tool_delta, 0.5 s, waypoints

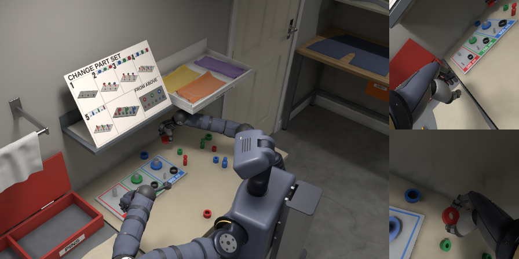R -89 1352 1643, 0 100 0, -60 0 80, 43, tips 15 16 124, 24 75 125, 6 74 125, -10 41 57, -21 41 53. L -172 1243 1056, 0 100 0, 58 0 -81, 21, tips 16 -29 124, 21 -65 125, 4 -64 125, -13 -65 122, -27 -67 109. Base. Camera 1431, 3 62 79, 100 -4 0

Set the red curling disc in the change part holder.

R597464492500500473486t503532492i498483496m499484495r499503498l500501498 L500500500500500500501t500500500m500499500l500499499 B500500500
